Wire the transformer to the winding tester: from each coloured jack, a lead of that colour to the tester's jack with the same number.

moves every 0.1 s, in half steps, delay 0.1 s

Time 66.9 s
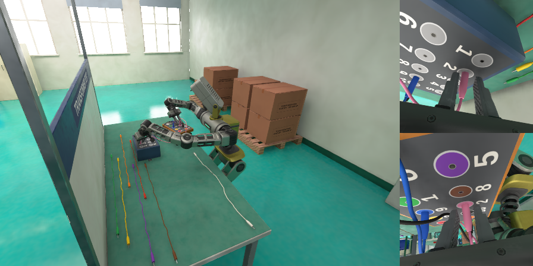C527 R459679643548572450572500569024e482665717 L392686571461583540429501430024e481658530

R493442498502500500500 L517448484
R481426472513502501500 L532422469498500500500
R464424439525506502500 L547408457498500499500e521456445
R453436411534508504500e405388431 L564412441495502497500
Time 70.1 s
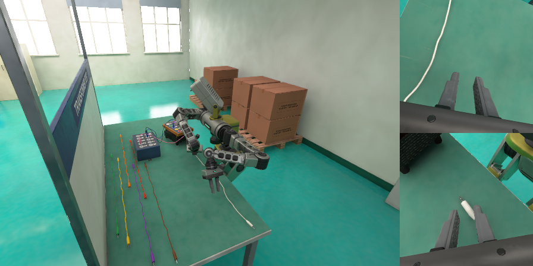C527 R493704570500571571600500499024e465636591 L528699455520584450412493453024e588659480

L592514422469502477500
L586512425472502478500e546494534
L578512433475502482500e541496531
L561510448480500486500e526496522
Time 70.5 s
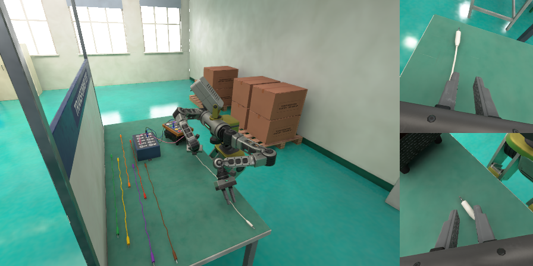C527 R493704570500571571600500499024e465636591 L548702439532568434411498455024e601659488

L540506463485500489500e516494513
L520502481
hold
L500500500
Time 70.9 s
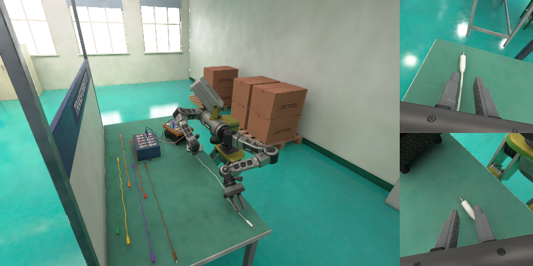C527 R493704570500571571600500499024e465636591 L557703431537557427410500455024e605658492

hold
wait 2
R499502504502502500509 L509504487500496500497
R500504508504504499500 L518506475500494500500
R501506512506506500500 L528510462500490500500
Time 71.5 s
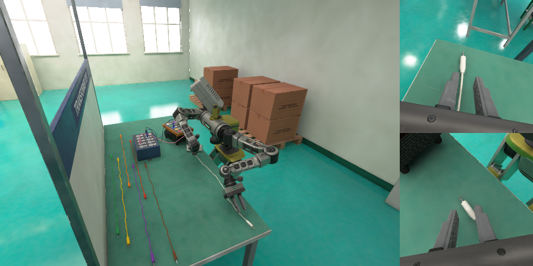C527 R493704570501570571600500499034e465636591 L558703430538557427411500454021e605658492

R502508516506508500500 L532514455500488500500
R503516522508510500500e483520506 L530520455500488500500
R504524524510512500500e475536508 L524522465500490500500
R502528516508508500500e484536502 L514524480500494500500
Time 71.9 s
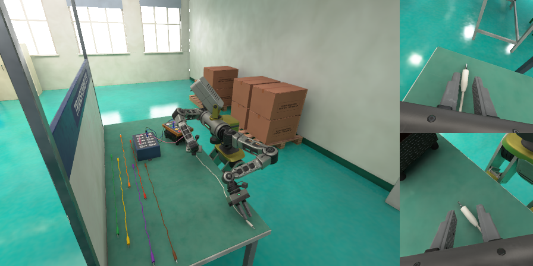C527 R494706574505567574600500493033e463639592 L564707421543557430415500447021e603657490

R500526506 L505524495
R500520500 L500520500
R500514500 L500514500
R500508500 L500508500
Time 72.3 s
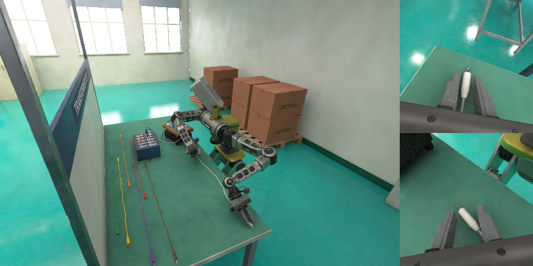C527 R494711576508564577599500490033e461645591 L566711418545557432416500445021e601658489

hold
hold
L500504500500500500479
hold
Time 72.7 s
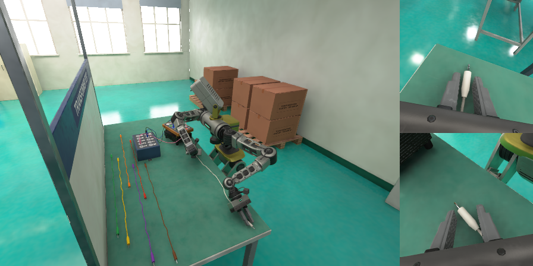C527 R494712576508564577599500490034e461645591 L566712418545557431416500445021e601658489

hold
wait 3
R500504500500500500467
hold
hold
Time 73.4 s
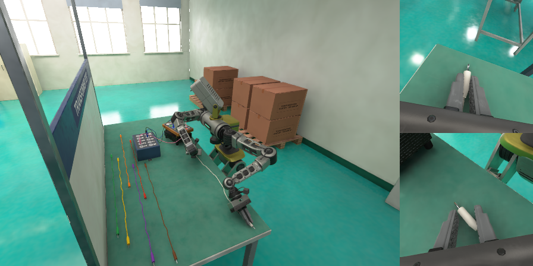C527 R494712576508564577599500490013e461645591 L566712418545557431417500445010e601658489

hold
hold
hold
hold
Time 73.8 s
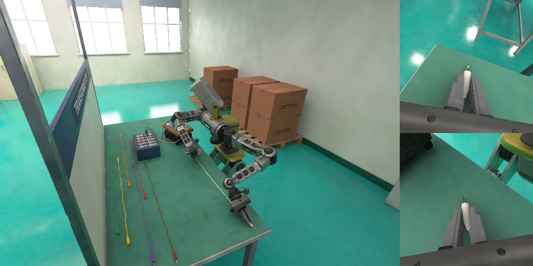C527 R494712576508564577599500490011e461645591 L566712418545557431417500445010e601658489

hold
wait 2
R502476493496500501500 L496474507503500503500
R503446489492500500500 L488444519506502507500e521506517
R491422504483502498500 L478424536508506517500e531510525
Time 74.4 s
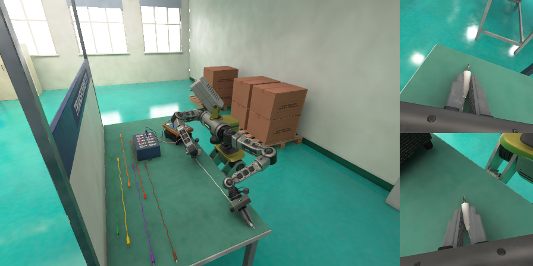C527 R494711575508564576599500490011e461644591 L566710419545558432416500445010e602658489

R477418522477504498500 L465424550509508527500
R468428531474504496500 L460430555508510533500
R467442535474502496500 L458438554509512535500
R467448535476502496500e468454586 L457444552509514537500
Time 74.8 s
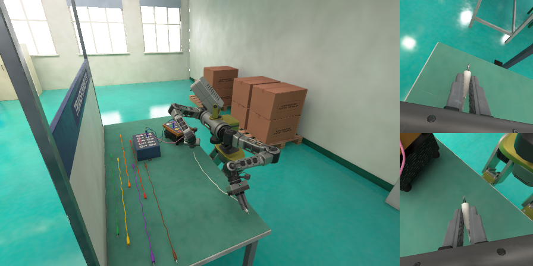C527 R490694578510575565599497488011e454631604 L559695429530568433415488450010e608660495

R467448535476502496500 L457446552507514537500
R467448535477502498500 L457446552507512537500
R467448535477502498500 L458444554507512535500e504528507
R467448535476502496500 L458444554507512535500
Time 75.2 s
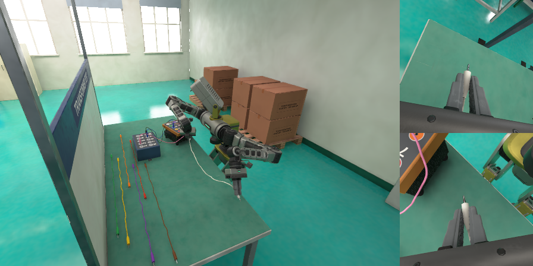C527 R483683586513586550599492488011e447622623 L550683440503577436416467457010e612664500

R467448535476504496500 L457446552507514537500
R467450535476504496500 L457446552507514537500
R467450535479502497500 L457446552507512535500
R467448535477502498500 L458446554507512535500e489518490
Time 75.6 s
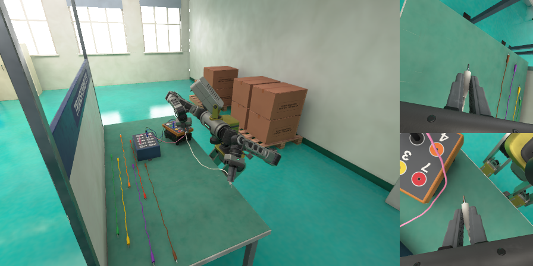C527 R476672593517593533598487487011e444620644 L541671451476577440424447463010e612669500

R467448535476502496500 L458446554505514538500e485522489
R467450535476502496500 L457444552505514538500
R467448535476504496500e513508575 L457444552505514536500
R467448535476504496500e516510572 L458446554505512536500
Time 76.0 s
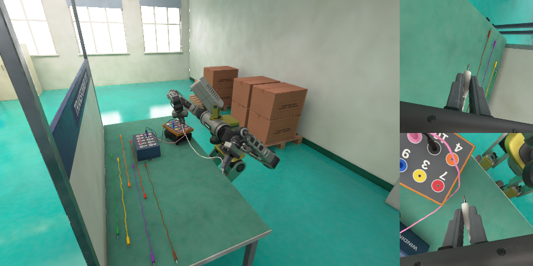C527 R469661601520597515598482489011e445622662 L532659463451569447437430467010e609673498

R467448535476502496500 L456444554505512538500
R461442541474502496500 L452444555505514538500
R454434548470504495500 L447442561505514536500
R450432558466504494500 L435442572508514533500
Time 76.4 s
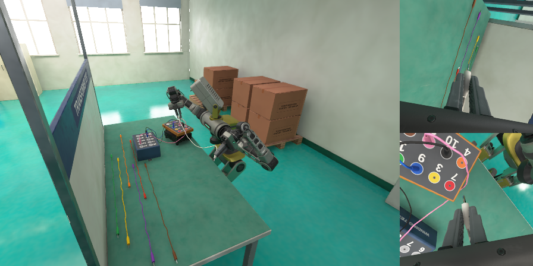C527 R462649609523597497597477490011e448625677 L522647475429554455456416469010e606673495

R446432565466504494500 L423442581512514530500e455462451
R445440567469504493500e525522551 L412450586514514521500e431440437
R447450567474504494500e537502549 L406460587517512510500
R452464563480502495500e548484544 L402474586520510497500
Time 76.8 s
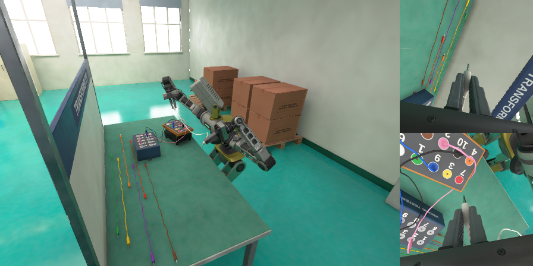C527 R451635622527592472595470494011e453631690 L507635491415541466471411466010e596665485

R461476557484500496500e550474535 L401484584522510488500
R476488535e532482521 L399490583522510482500
Re512490505 L397492581521510478500
L397496581521510478500
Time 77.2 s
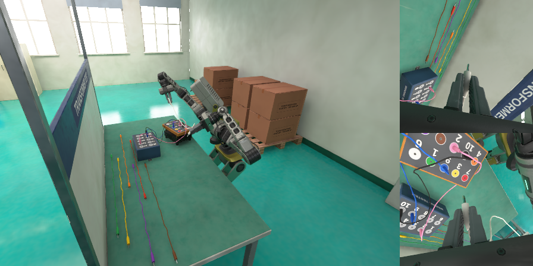C527 R443629633530587461594466497011e462628697 L488631507416549478464417457010e567645474

L399496583523508478500e370436526
L399494583523508476500e380442538
L399494583523510478500
R500500500500502498500 L399496581523510478500
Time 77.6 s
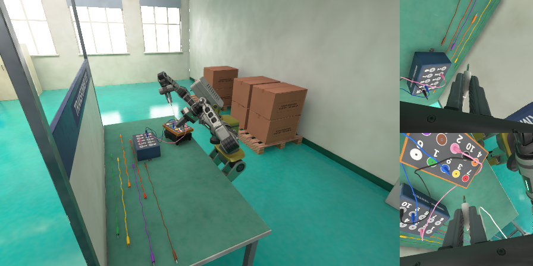C527 R443629634530587461594467497011e462627697 L464629527426567494446436446010e538630479

L399494581523510478500
L399494581523510478500
R497500503498500500500 L399496581524510480500
R482500525494500500500e517496512 L399502581524510480500e413490588
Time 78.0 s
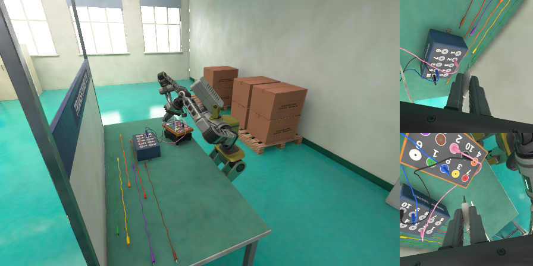C527 R443629634530587461594466496011e462627697 L442628544440579511432457440010e515625493

R467504549488502501500e532496523 L398510579524510480500e418496594
R461522559483504508500e526528537 L407532575524510480500e425514589
R464544554482506517500e511570545 L419560563526510481500e435534572
R474568537482508525500e512598549 L442588541523508484500
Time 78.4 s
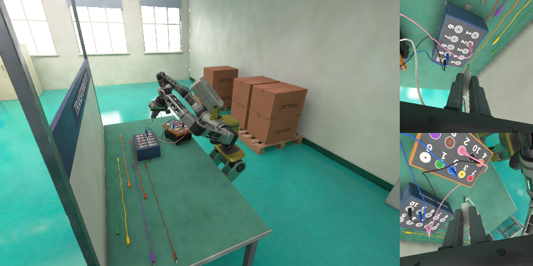C527 R438630641529585455594467498011e467629702 L423630559453584527424477440010e497624512

R485582522483510531500e527612551 L467606523518506489500
R493590512483512533500 L486612510513506493500
R496596507485512532500 L493616504511504493500
R498602507489508523500 L497616503507502494500
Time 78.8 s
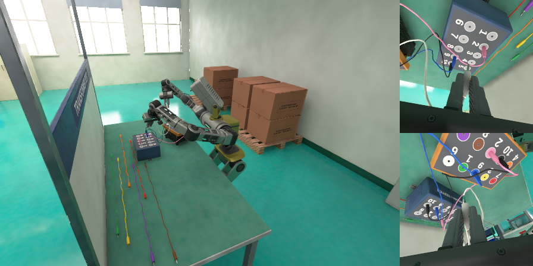C527 R433645648509582443599485495011e472652712 L413650567464584542419494442010e490637514

R499604504493504514500 L498608500505502497500
R500584502 L500584500e507544478
R500558500 L500558498
R500528500 L500528500
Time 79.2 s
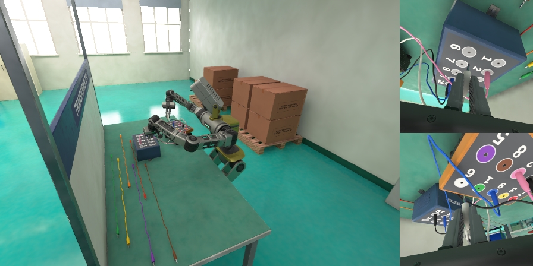C527 R432668649494577437600500490011e483670717 L412676568468583547418500443010e490651509

hold
R500500500
hold
R500500500
R502504500 L504502499
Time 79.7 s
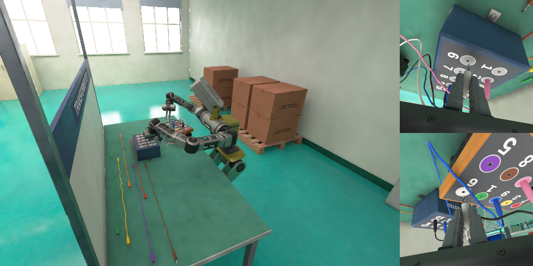C527 R432672649494577437600500490011e484671717 L412679568468583547417500443010e490653508

R502510500 L504506499
R502512500 L504508499
R500510500 L502510500
R500510500 L500510500
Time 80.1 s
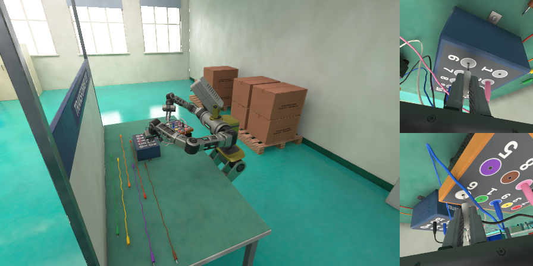C527 R433674649494577437600500490011e485672717 L413680568468583547418500443010e490653507

R500512500 L500512500
R500514500 L500514498
R500514502502500500500 L501514496
R500510502
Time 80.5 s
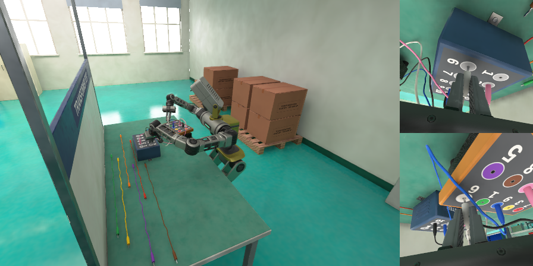C527 R433676648493577436600500490011e486673717 L412682568468582547417500444010e490655507

L500508498
hold
hold
R500512502 L501510496
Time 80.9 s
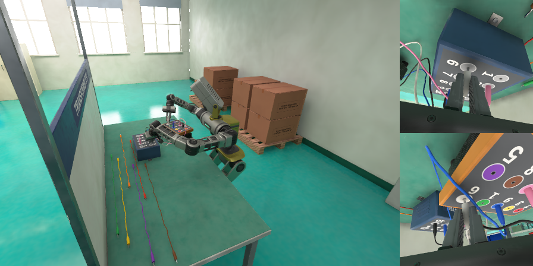C527 R433676648493577436600501490011e486674717 L412683568468582547417500444010e490655507

R500518502506500499500 L503516495495498497500
R501526504 L503526495
R501532504508500498500 L502532493493500496500
R500536506 L504534493
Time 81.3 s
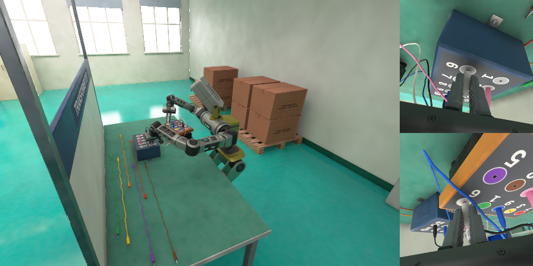C527 R433678648492577436599502490011e487674717 L413684568467582547418499443010e491656506

R500534506 L504538493
hold
hold
hold
R501530504 L504536493490500486500
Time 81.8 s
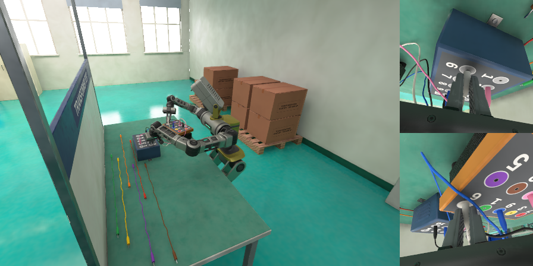C527 R433679649492577436599502490011e488674718 L413684568466581547418498443010e491656506

L504536493489500482500
L504534491493500487500
L504532493497502495500
L504534491
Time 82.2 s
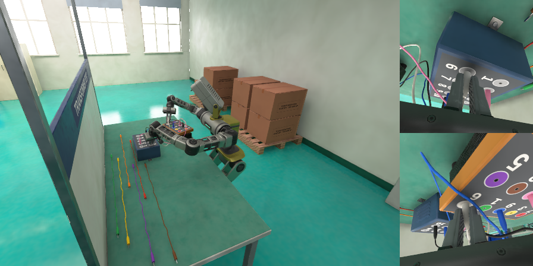C527 R433679649492577436599502490011e488675718 L413685568469583546418501443011e490656508

L504536491492500492500
hold
L504536493491500490500
hold
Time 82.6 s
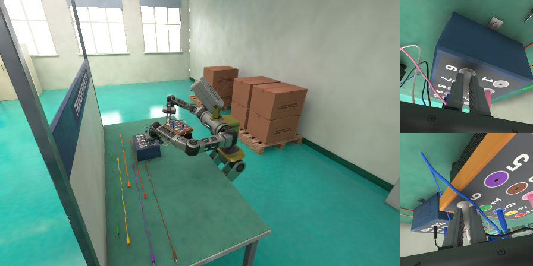C527 R433679649492577436599502490011e488675718 L413686568469583546418501443010e490657507

hold
R500518502507500494500 L503518495495500497500
R500508500505500495500 L501508498498500500500
R500502500503498495500 L501502498500500500500
R500498500501498498500 L500498498
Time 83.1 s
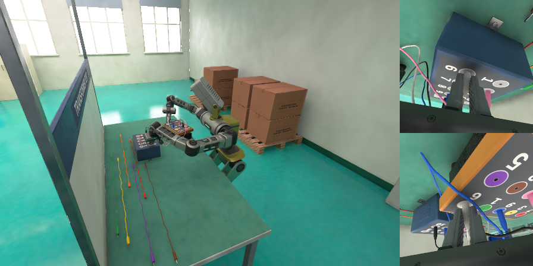C527 R432679649493577437599501490011e488674718 L413686568468583546418500443010e490657507

L500496498
hold
R502498500 L502496500500500502500
hold
hold
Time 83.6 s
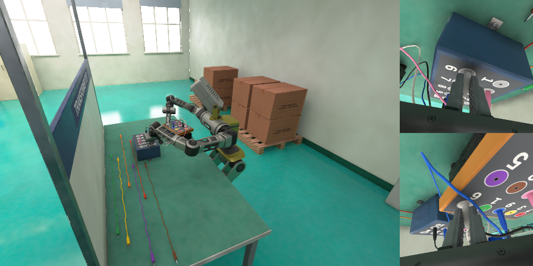C527 R432679648494578437600500490011e487673718 L413686568469583546418500443010e490657507

R500500500500500500514 L500500498500500500514
L497504497
R500502502
R501500504 L500502498
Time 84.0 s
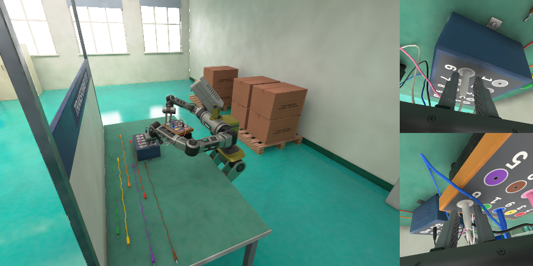C527 R432679648494578437600500490024e487673718 L412685567468583546418500443024e490657507

R501476514 L508476490
R502446526 L515446478e511464485
R502416534500500502500e474478496 L523418459496500499500e516450482
R501404529503498505500e463464493 L531406441490502500500e523446478
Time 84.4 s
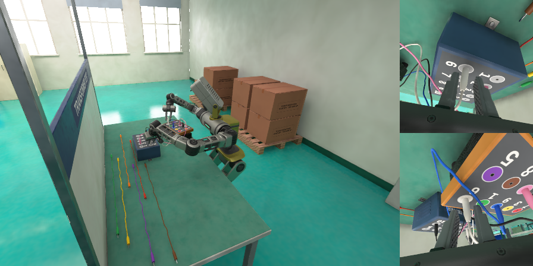C527 R433675651494578437600500490025e486672717 L413682566468583546418500443024e492654505

R493428473512492514500 L536410419484504500500e527444477
R486462409518486522500 L540420404477506499500
R482482377521484528500 L541430391471508499500
R481482373521484528500 L540438387468508498500
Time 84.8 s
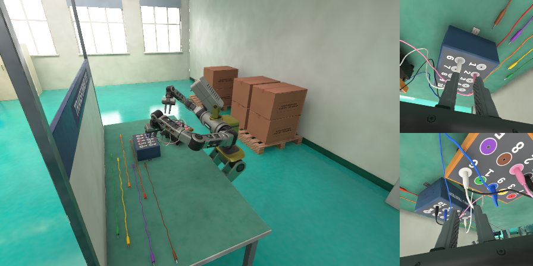C527 R432659650490580441600508494025e477660715 L420663552469587539417495445024e498642500

R481482373521484528500 L541444385467508498500
R481484373521482528500e439396431 L540452379467510498500e537458483
R481482373521482528500e444396415 L543466376466512496500e540466480
R481480375521482526500e450400399 L544482372464510495500e541480473
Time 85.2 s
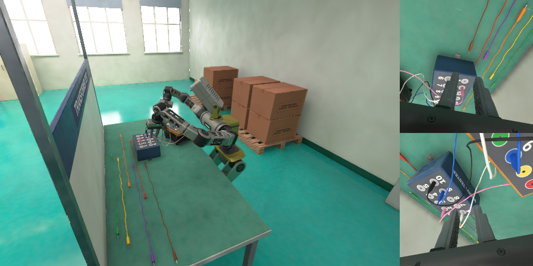C527 R427654619479587455595529511025e463639704 L430649524472594517413483454024e505633496

R481482373523482525500e455408385 L546504369464510495500e543496467
R479482373525482525500e464418371 L544522372464510495500e548508461
R479482373524482523500e474430362 L543540376466510494500e550518459
R479482373524482523500e485442355 L542550380468510494500
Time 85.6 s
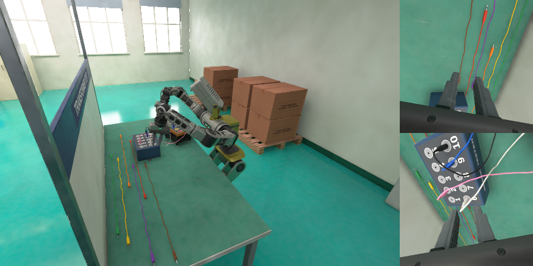C527 R424650596469589466587541528025e454619680 L438648500476597497409476465024e514631489

R479482375526482522500e494456351 L543556382467510492500
R481482373528482522500e505470344 L541558383467510492500
R479484373528482522500e518484341 L539558385469510491500
R479492375530480521500e528502339 L541558385469510491500
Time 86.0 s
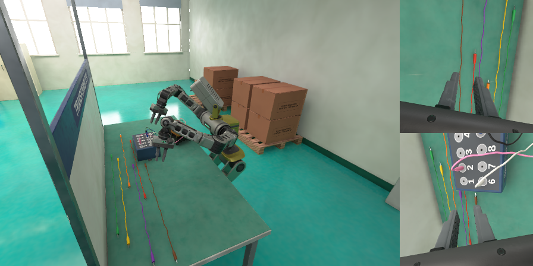C527 R420646570459589478575546547025e452609648 L448658474479595475406474479024e526637481

R479510382534478520500e535522341 L541560385468508489500
R482534393536478522500e539540348 L539560385468508489500
R486568417539478523500e533552376 L540562387468508489500
R489596441541478523500e524560405 L540562389468508489500
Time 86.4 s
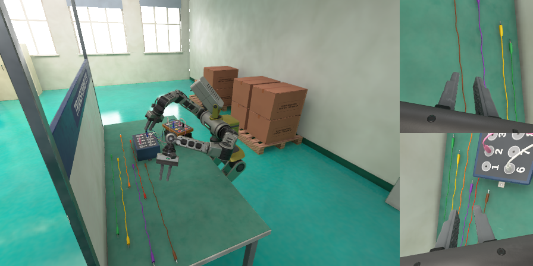C527 R415647541447585494558541570025e460613614 L457673446484587453403478492024e536644475

R492616469540480519500e509558438 L538562389470508489500
R495624487535484516500e494560458 L538564389470508489500
R498628499534486512500e484570469 L539564391470506487500
R500628500534486512500e482586469 L537564394470506487500
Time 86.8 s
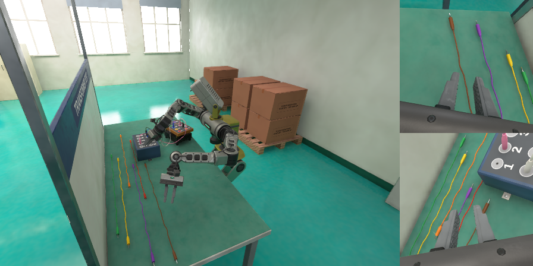C527 R414667533437577508544527586025e462625599 L465684425487577438401485501024e543650473

R500620500532486511500e488590468 L535562399472506488500
R502608500529488509500e497588472 L533556409475504490500
R500582500522492507500e501576479 L526542430480502493500
R500556500516494504500e502558485 L515528453486502495500
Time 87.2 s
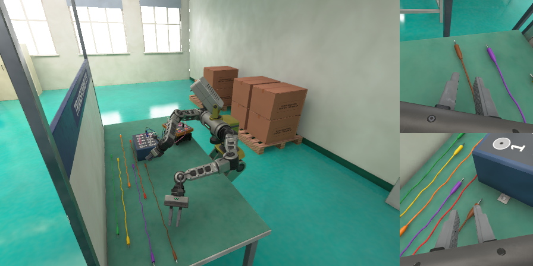C527 R414696533429567520532506595025e460644593 L474699400492562422400497508024e544656472

R500528502 L507514478493502498500
L502504493
hold
hold
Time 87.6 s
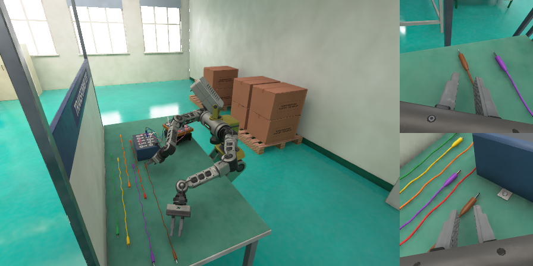C527 R414704533427564522529500596025e460651591 L476703394492557418400501510024e543658472

R485506506500502500519 L498500500
R470512512
R461520516500502500500
R461526518500502500500
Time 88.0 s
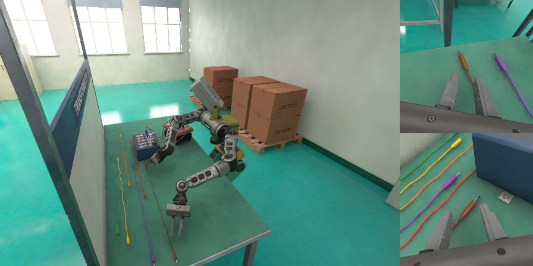C527 R411705534427564523530500595044e459652591 L476703394492557418400500510024e543658472

R474528513
R491526504
R500520498e500522498
R500514500e498520499
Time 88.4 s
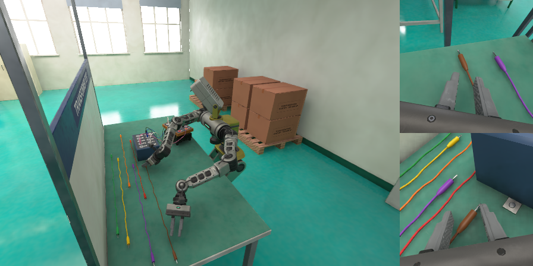C527 R406711537427564524531500595044e457656592 L476703394492557418400500510024e543658472

R500510502
hold
hold
hold
